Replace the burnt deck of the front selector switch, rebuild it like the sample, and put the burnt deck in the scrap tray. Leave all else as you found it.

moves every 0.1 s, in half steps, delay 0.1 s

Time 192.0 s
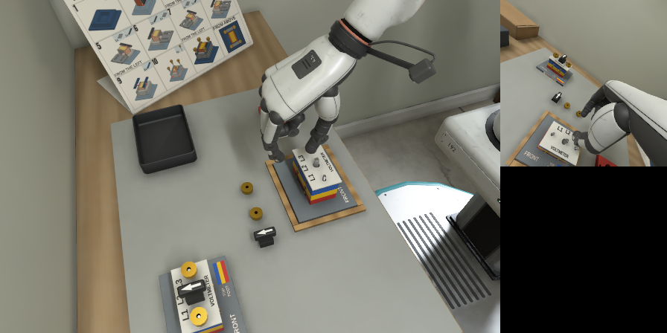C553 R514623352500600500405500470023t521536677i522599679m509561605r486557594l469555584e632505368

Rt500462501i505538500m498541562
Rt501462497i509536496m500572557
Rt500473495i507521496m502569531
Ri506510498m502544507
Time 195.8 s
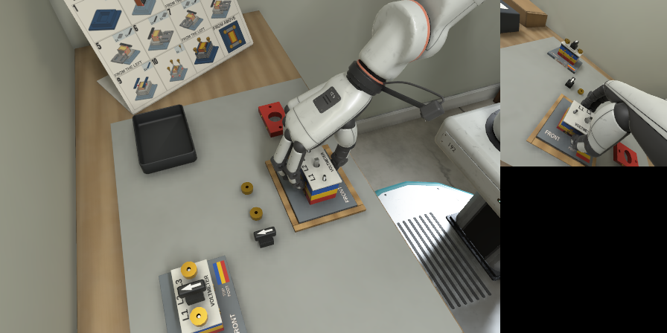C553 R524642353500600500405500470050t522530677i534601678m509601678r486557592l470556583e627505368

R500496500t501520496i499489498m499490497r500500496l501501496
R500484500r500500496
R500468500r500501496l501501497
R500456500r500501496l500501497
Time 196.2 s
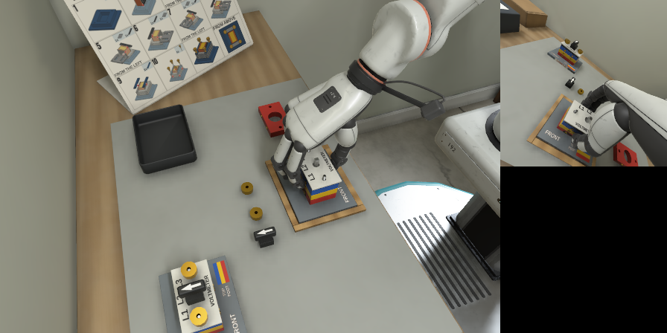C553 R524639352500600500405500470049t521531676i534600678m509601678r486557587l470557578e630505368

R500450500
R500448500t502520496r499501496l500501497
R500448500
R502448493r500501497l500501497
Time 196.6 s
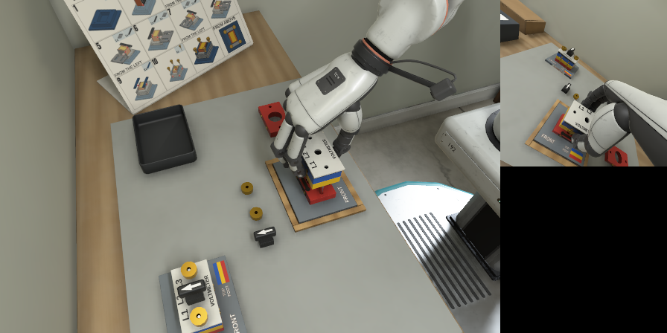C553 R524630352500600500405500470048t521531676i534600678m509601678r486558583l470558575e637505368

R505452481
R511462449r500502498
R518476418
R523488402
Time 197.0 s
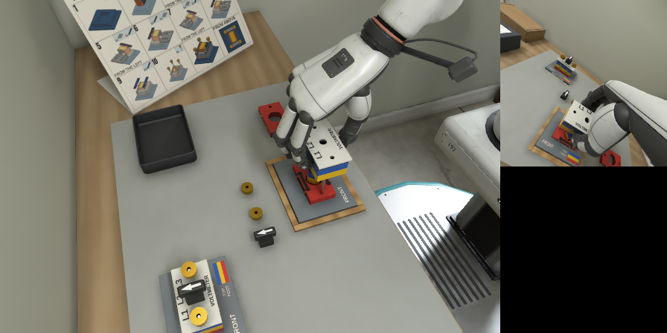C553 R525620345500600500405500470048t521531676i534600678m509601678r486560579l469559572e646506370

R525496398
R525504398
R523516402
R520540417
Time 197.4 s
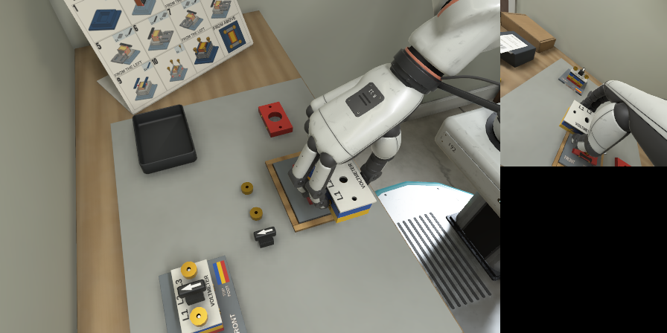C553 R531620323500600501405500470048t521531676i534600678m509601678r486560579l469559572e643506373

R514562439
R509566466
R506558488
R503552500
